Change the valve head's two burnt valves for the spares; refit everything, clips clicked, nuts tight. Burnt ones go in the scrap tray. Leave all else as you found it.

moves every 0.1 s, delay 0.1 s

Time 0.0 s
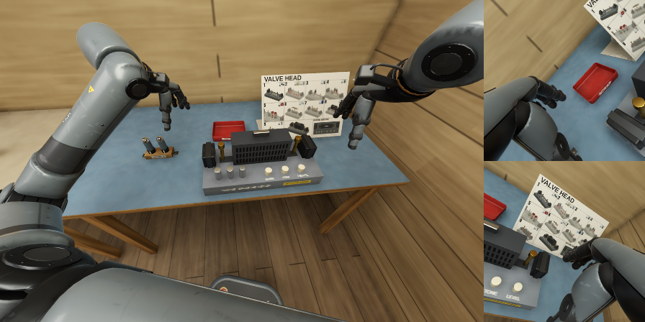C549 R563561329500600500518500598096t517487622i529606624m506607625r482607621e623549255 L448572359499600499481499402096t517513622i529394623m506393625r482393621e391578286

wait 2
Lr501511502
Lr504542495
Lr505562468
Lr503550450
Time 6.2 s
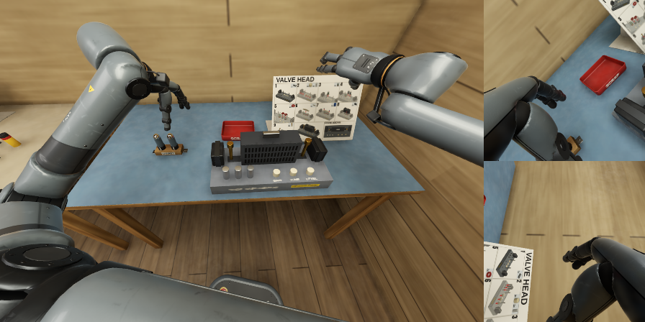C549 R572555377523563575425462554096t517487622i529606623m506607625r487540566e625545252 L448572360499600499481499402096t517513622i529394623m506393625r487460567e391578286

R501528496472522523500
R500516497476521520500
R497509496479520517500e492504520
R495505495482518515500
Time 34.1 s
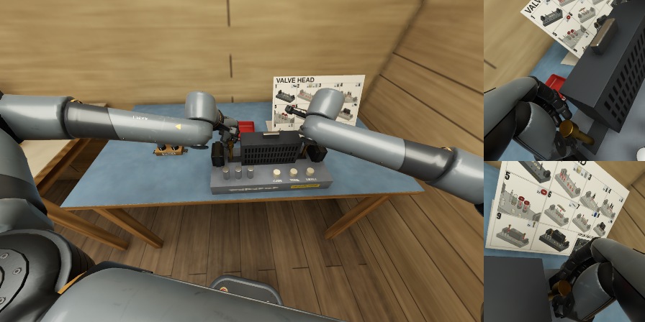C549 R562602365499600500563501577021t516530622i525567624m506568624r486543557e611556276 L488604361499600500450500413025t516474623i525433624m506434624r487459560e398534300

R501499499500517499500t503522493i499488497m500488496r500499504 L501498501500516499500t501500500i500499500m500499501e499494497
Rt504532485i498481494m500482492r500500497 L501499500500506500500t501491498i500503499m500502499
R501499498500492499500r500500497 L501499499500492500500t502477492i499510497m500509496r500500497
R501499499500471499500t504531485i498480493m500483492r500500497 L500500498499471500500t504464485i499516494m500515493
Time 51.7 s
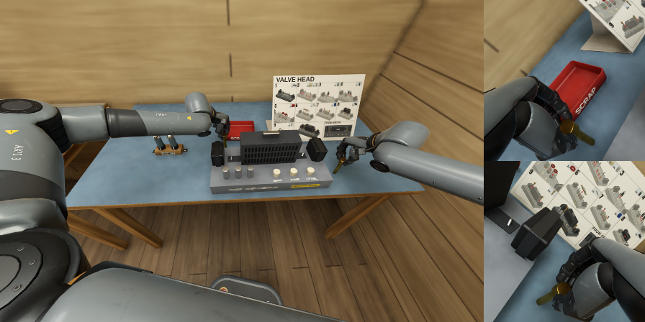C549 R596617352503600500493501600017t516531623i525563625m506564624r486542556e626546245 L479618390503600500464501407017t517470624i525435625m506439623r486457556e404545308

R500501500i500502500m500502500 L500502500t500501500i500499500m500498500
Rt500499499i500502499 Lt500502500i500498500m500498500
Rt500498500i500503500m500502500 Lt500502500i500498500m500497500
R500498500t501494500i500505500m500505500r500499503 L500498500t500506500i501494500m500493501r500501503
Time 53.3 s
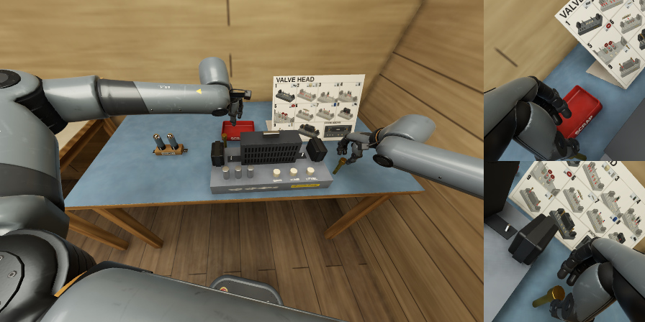C549 R596612352503600499493501600031t517523623i526571624m506571624r487540567e626544245 L495591381502600500478501402030t517477624i526430625m506430624r487460566e409535309

L542489476500489501500e532492515
L542489476500489501500e535491514
L542489476499489501500
L539491478499490501500
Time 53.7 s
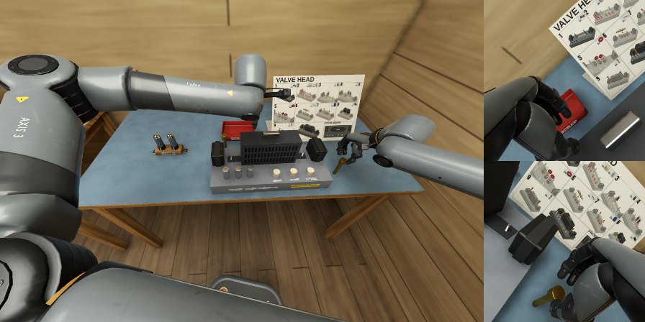C549 R596612352503600499493501600031t517523623i526571624m506571624r487540567e626544245 L515585370501600500497500400030t517477624i526430625m506430624r487460566e426531317

L534499481500491501500
L526505485500494500500
L513505493500497500500
hold
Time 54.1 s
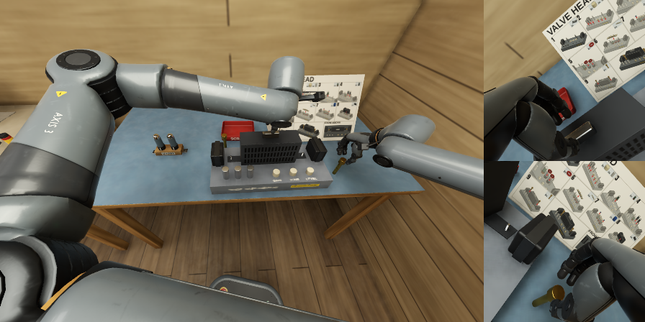C549 R596612352503600499493501600031t517523623i526571624m506571624r487540567e626544245 L526586364500600500506500400030t517477624i526430625m506430624r487460566e438531320

L499500500
hold
L499502499
L498509498
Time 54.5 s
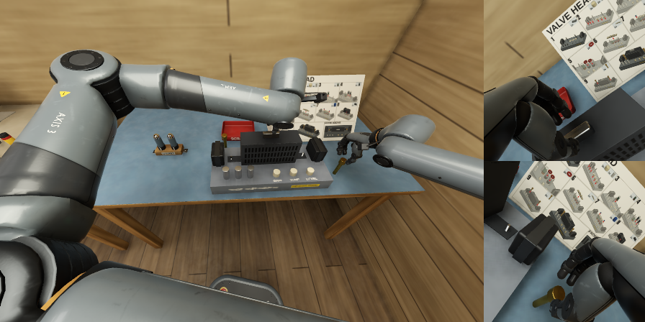C549 R596612352503600499493501600031t517523623i526571624m506571624r487540567e626544245 L526586364500600500506500400030t517477624i526430625m506430624r487460566e438531320

L497513497t500495500i500504500m500504501
L498512498t500494500i500505500
L499509500i500505500m500505500
L500507500t500495500i500505500m500506500
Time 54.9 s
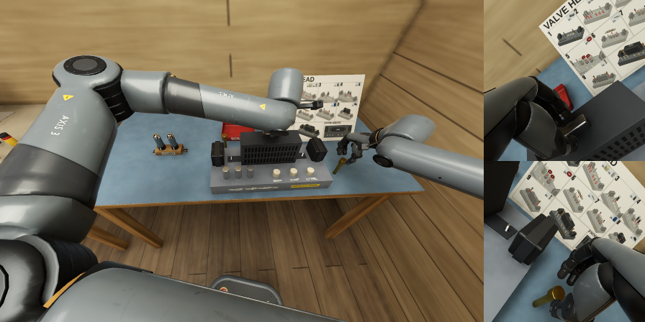C549 R596612352503600499493501600031t517523623i526571624m506571624r487540567e626544245 L526591363500600500506500400021t517472624i525434625m506434625r487460566e437534320

L501505500t500495500i500505500m500506500
Lt500495500i500501500m500500499
Lt500495500i500499500m500499499
Lt500496499i500504499m500505499
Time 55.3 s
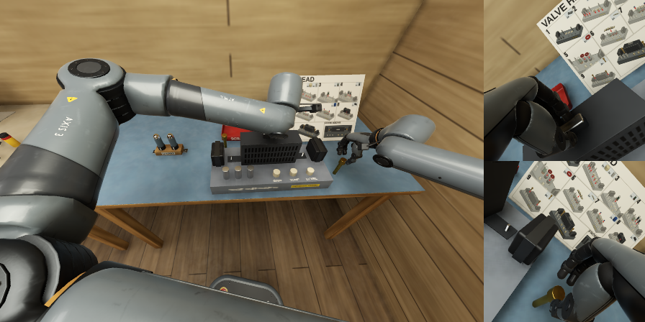C549 R596612352503600499493501600031t517523623i526571624m506571624r487540567e626544245 L526592363500600500506500400014t517467624i525436625m506436625r487460566e437535320

Lt502483493i499513496m500514495r500500498
Lt504471486i498519493m500520491r500500497
Lt505465482i498520492m500520490r500500497
Lr500500497
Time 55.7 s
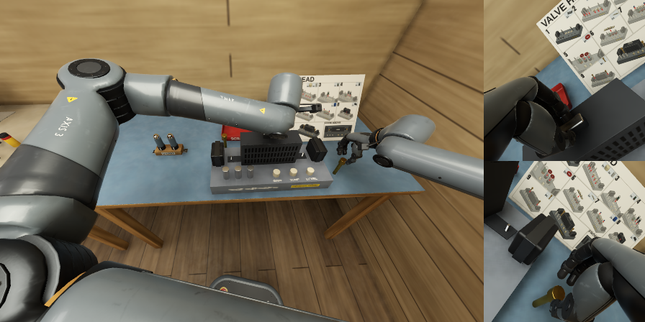C549 R596612352503600499493501600031t517523623i526571624m506571624r487540567e626544245 L526593363500600500506500400010t517465623i525439624m506439625r487460564e437535320

R500499499 Lr500500497
Lr500500497
L499497499r500500497
L499491499e501494499
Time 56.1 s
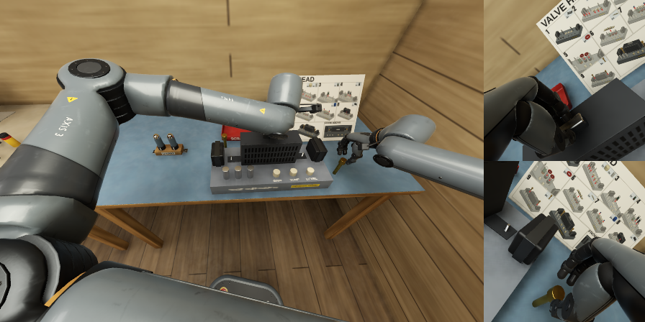C549 R596612352503600499493501600031t517523623i526571624m506571624r487540567e626544245 L526593363500600500506500400009t516465623i525439624m506439625r487460560e437535320

L500486499r500499498e500490498
L500482500
L500474499
L500458499r500499499
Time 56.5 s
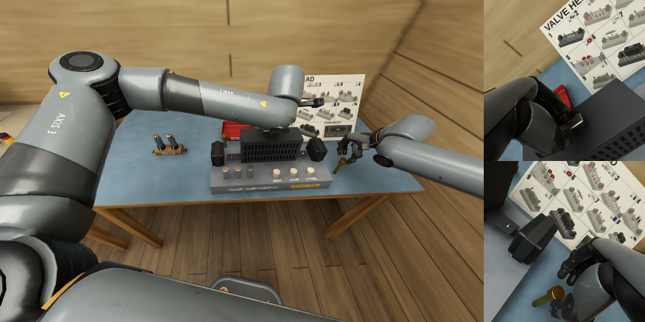C549 R596612352503600499493501600031t517523623i526571624m506571624r487540567e626544244 L526588363500600500506500400010t516465623i525439624m506439625r487459558e437532320

L500446499
L500442499e502476493
L500452498e502480494
L500472498e502487496
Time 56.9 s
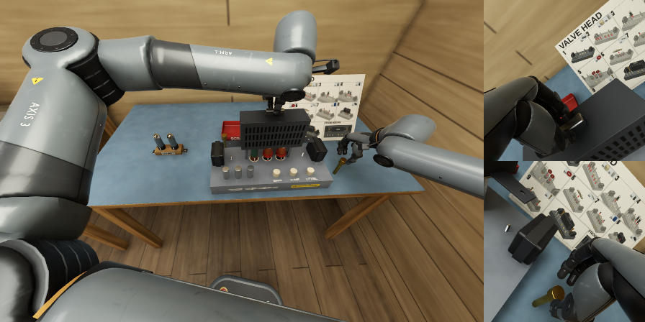C549 R596612352503600499493501600031t517523623i526571624m506571624r487540567e626544244 L526567363500600500506500400009t516465623i525439624m506439625r487458557e437524318

hold
L499499500
hold
R498493500t500503500i500496500m500496500 L491497500500498500500
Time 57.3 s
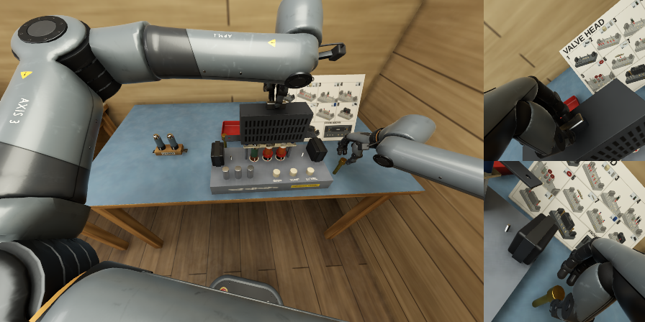C549 R596612352503600499493501600031t517523623i526571624m506571624r487540567e626544244 L526563363500600500506500400009t516465623i525439624m506439625r487458557e438521316

R493475501t500506499i500497499m500497499 L470498501500492500500
R482464503500497500500t500500501i500500501m500499500e498488504 L451498502500487500500
R467468506500492500500t500501500i500499500m500499500e496491512 L442499503500485500500
R456479509500488501500t501515496i499492498m500492498r500500498e495497518 L442499503500486500500
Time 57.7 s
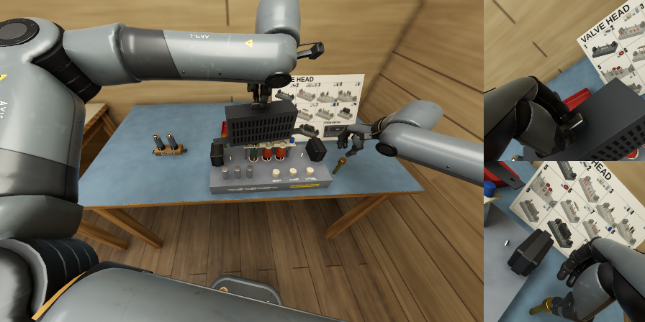C549 R591602354502600500490501600026t517526623i526569625m506568624r487540567e626542245 L511563364500600500519500402009t516465623i525439624m506439625r487458557e429522315

R454486511500488501500t500502500i500498500m500499500r500500501 L444500503500486500500
R455488511500488501500t501510498i500495499m500496499r500500499 L446499503499485500500
R454488510500488501500t500493502i500503501m500504501r500500501 L445498503499485500500e469499481
R452487510500488501500m500503501 L444499502500485501500e470498479
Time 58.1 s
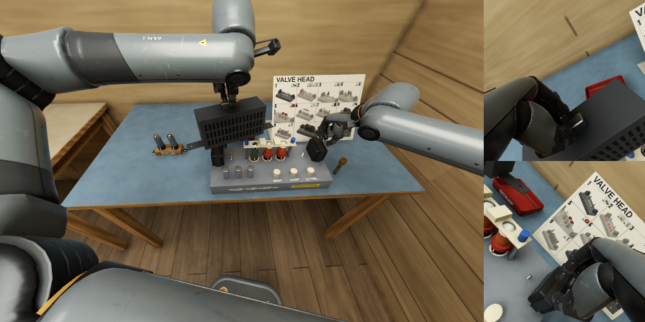C549 R571596358501600500472501596012t517534622i525563624m506564623r487540566e623541254 L487564365500600500540500408009t516465623i525439624m506439625r487458557e414522308

R452487510500488501500i500504501 L444499502500485501500e472500479
R455490510500489501500 L444499503500485500500e474502478
R462498509500490501500 L445499503500485500500e476502478
R472505506500493501500 L447503503500485501500e479503479
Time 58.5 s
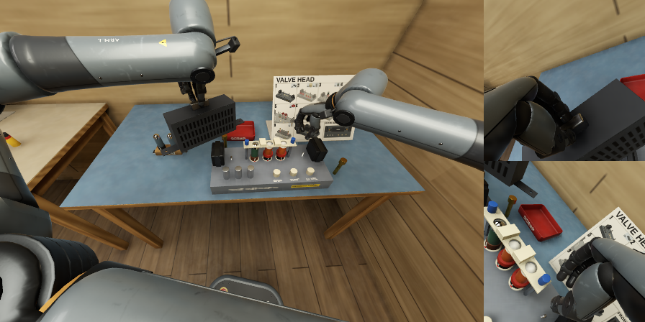C549 R550592363500600499455501589023t517527623i525567625m506567624r487540567e616543269 L460564367500600500562500421009t516465623i525439624m506439625r487458557e399523296

R486504502 L451511503500484501500e483503482
R497501500501499500500 L458521502500486500500
L470530501500492500500
R501500499 L482537500
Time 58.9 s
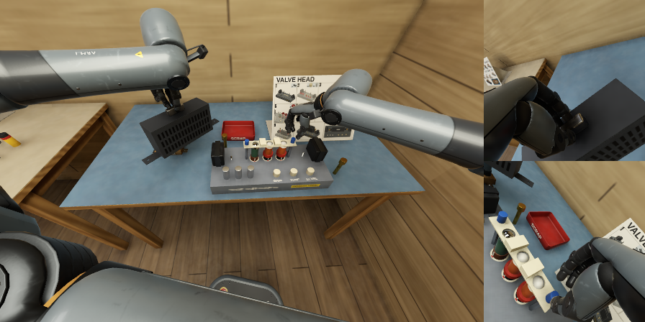C549 R546593364500600500452500588023t517527623i525567625m506567624r487540567e615544271 L442574368500600500575500434009t516465623i525439624m506439625r487458557e392526290

L492542500
L498543500
L500544500
L501537499
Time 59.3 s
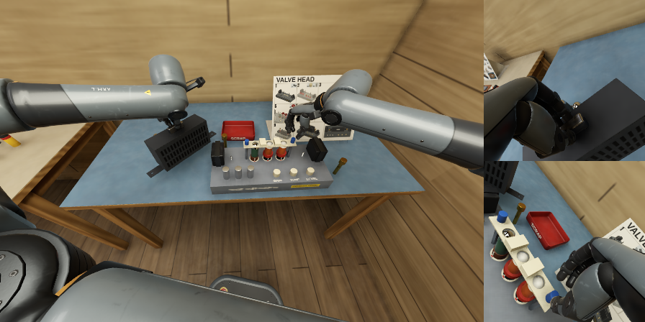C549 R546593364500600500452500588023t517527623i525567625m506567624r487540567e615544271 L440590368500600500575500434009t516465623i525439624m506439625r487458557e391530290

L500519499
hold
hold
hold
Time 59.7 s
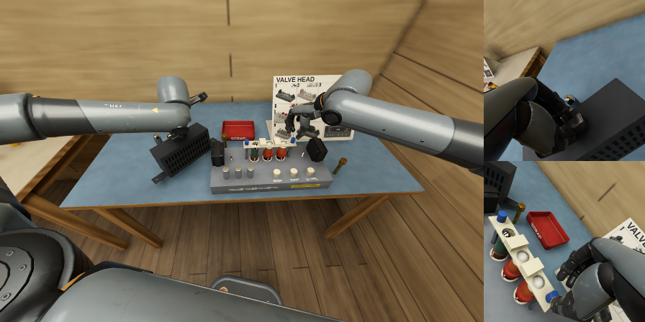C549 R546593364500600500452500588023t517527623i525567625m506567624r487540567e615544271 L440599368500600500575500434009t516465623i525439624m506439625r487458557e391533291

hold
hold
L501497499
hold
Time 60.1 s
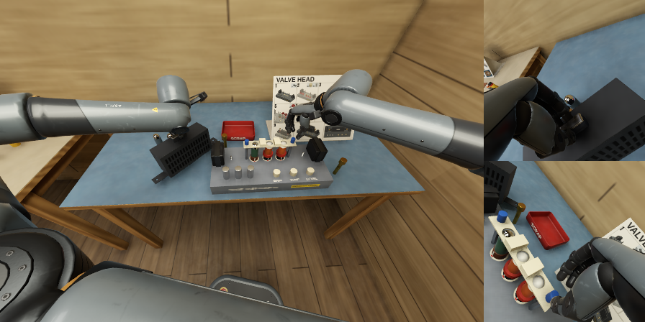C549 R546593364500600500452500588023t517527623i525567625m506567624r487540567e615544271 L440598368500600500575500434009t516465623i525439624m506439625r487458557e391533291

hold
L500497499
hold
R500500499 Lt507466483i498520492r500499499
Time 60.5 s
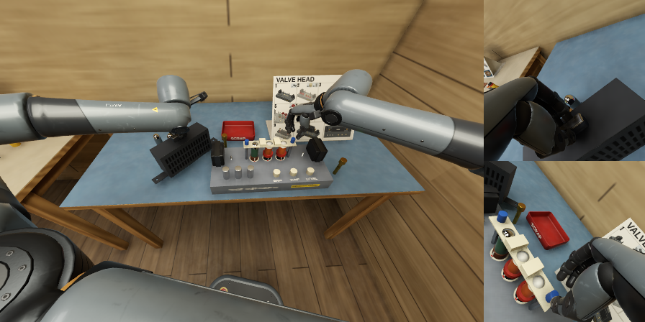C549 R546593364500600500452500588023t517527623i525567625m506567624r487540567e615544271 L440598368500600500575500434009t516465623i525439624m506439625r487458557e391533291

R501505498
R502512497
R502515498
R501513499t500502500i500498500m500499500
